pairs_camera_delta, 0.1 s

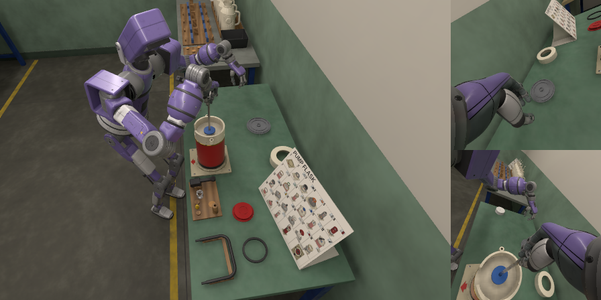R -75 -214 1143, 0 67 74, 38 -69 62, 0, tips 16 38 124, 24 53 126, 7 54 125, -10 43 56. L 72 -395 1547, 0 67 74, -85 -39 35, 25, tips 15 -27 124, 24 -67 126, 6 -66 125, -10 -40 66. Base. Camera 1122, 0 -67 -75

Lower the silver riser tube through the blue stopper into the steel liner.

R: position x=+0 y=+4 z=+4 grip=-1 thumb thumb_x=+0 thumb_y=+7 thumb_z=-2 index index_x=-1 index_y=-4 index_z=-1 middle middle_x=+0 middle_y=-3 middle_z=-1 ring ring_x=+0 ring_y=+0 ring_z=+0 | L: position x=+0 y=+0 z=+0 thumb thumb_x=+0 thumb_y=+0 thumb_z=+0 ring ring_x=+0 ring_y=+0 ring_z=+0 | base forward=+0 left=+0 turn_left=+0.0
